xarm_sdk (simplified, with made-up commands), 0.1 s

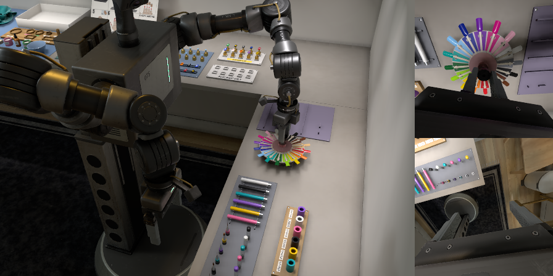R 369 -462 284, 0 0 -100, 0 -100 0, 110. L 527 160 92, 0 0 -100, 27 96 0, 27. Base. Camera 691 -995 1023, -29 72 -63, 94 34 -3
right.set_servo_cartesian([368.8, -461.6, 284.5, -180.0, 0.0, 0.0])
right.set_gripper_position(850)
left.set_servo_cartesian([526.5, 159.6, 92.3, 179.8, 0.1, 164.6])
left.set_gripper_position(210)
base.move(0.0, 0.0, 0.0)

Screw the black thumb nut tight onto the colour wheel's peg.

right.set_servo_cartesian([368.7, -461.4, 284.5, -180.0, 0.0, 0.0])
left.set_servo_cartesian([524.7, 156.9, 91.3, 179.8, 0.1, 165.9])
left.set_gripper_position(164)
